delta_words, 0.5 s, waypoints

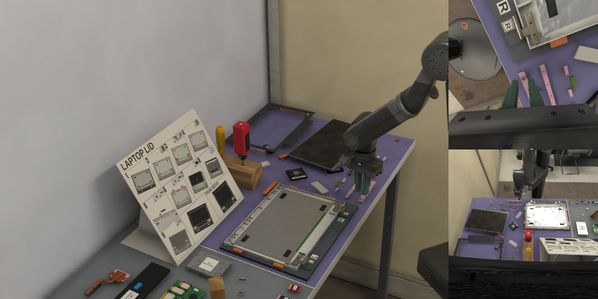R 357 1094 1518, 0 100 0, -67 0 74, 18. Base. Camera 1142, -4 52 86, 100 7 0

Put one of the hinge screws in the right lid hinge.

R down 27 away 1 ccw 1 B500500500
